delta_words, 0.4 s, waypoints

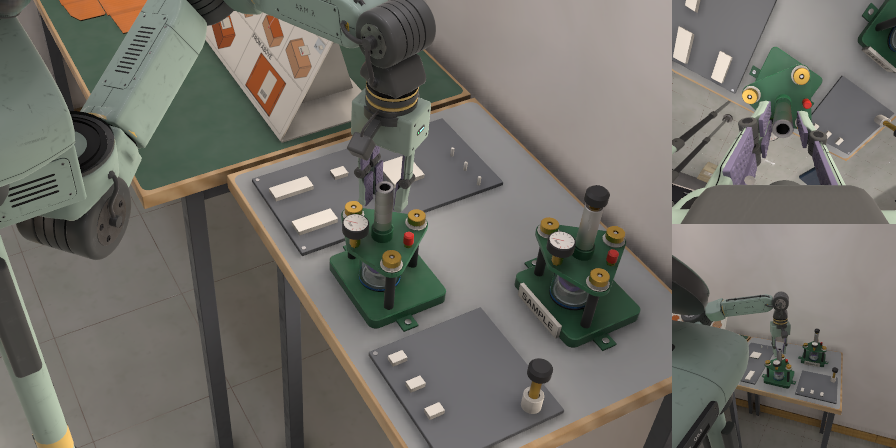R 73 831 927, 0 100 0, 85 0 -53, 32. Base. Camera 1005, 1 69 72, 100 -1 0

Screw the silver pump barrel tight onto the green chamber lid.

R right 0 ccw 49 close 15 B499500500
